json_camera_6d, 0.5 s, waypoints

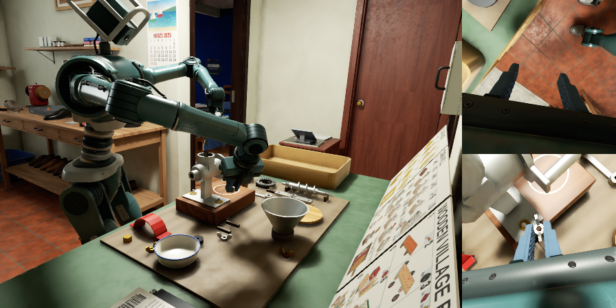R 4 97 907, -26 64 72, 92 -8 40, 15. L -69 -46 1338, -3 96 27, -100 -5 6, 62. Base. Camera 450, 3 -96 -27
{"right": {"position": [0.004, 0.097, 0.907], "rotation": [-0.311, -0.763, 0.567, 0.915, -0.079, 0.395], "gripper": 0.015}, "left": {"position": [-0.069, -0.046, 1.338], "rotation": [-0.071, 0.270, -0.960, -0.997, -0.048, 0.061], "gripper": 0.062}, "base": [0.000, 0.000, 0.000]}

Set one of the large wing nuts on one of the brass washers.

{"right": {"position": [-0.019, 0.104, 0.905], "rotation": [-0.596, -0.757, 0.267, 0.597, -0.196, 0.778], "gripper": 0.009}, "left": {"position": [-0.069, -0.046, 1.338], "rotation": [-0.070, 0.269, -0.961, -0.997, -0.047, 0.060], "gripper": 0.063}, "base": [0.000, 0.000, 0.000]}
